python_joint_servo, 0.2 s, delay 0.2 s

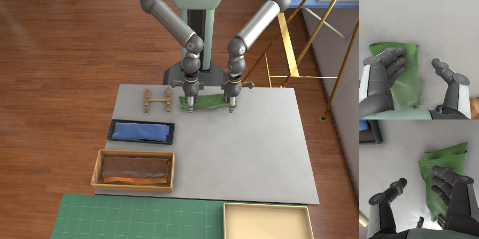R joints 103 -4 -120 54 -65 17 -29, 698 -1 828, 22 0 -98, -97 -1 -22, 51, tips 0 -35 145, 23 33 146, 0 33 146, -23 34 146. L joints 105 24 -119 77 -65 9 -36, 669 193 805, 18 1 -98, 98 1 18, 53, tips 0 36 145, 23 -34 146, 0 -34 146, -23 -34 146. Torso joints 606. Base. Camera 1451 35 1870, -54 -7 -84, -7 100 -4
right.servo_j([1.805, -0.066, -2.088, 0.947, -1.138, 0.300, -0.507])
right.gripper.move(0.051)
right.move_thumb(0.000, -0.035, 0.145)
right.move_index(0.023, 0.033, 0.146)
right.move_middle(0.000, 0.033, 0.146)
right.move_ring(-0.023, 0.034, 0.146)
left.servo_j([1.828, 0.425, -2.080, 1.345, -1.127, 0.161, -0.620])
left.gripper.move(0.053)
left.move_thumb(0.000, 0.036, 0.145)
left.move_index(0.023, -0.034, 0.146)
left.move_middle(0.000, -0.034, 0.146)
left.move_ring(-0.023, -0.034, 0.146)
torso.move(0.606)
base.move(0.000, 0.000, 0.000)

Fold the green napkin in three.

right.servo_j([1.787, -0.060, -2.095, 0.934, -1.146, 0.328, -0.524])
right.gripper.move(0.053)
right.move_thumb(0.000, -0.036, 0.145)
right.move_index(0.023, 0.035, 0.147)
right.move_middle(0.000, 0.034, 0.146)
right.move_ring(-0.023, 0.035, 0.146)
left.servo_j([1.827, 0.423, -2.081, 1.346, -1.125, 0.156, -0.618])
left.move_index(0.023, -0.035, 0.147)
left.move_middle(0.000, -0.034, 0.147)
left.move_ring(-0.023, -0.036, 0.147)
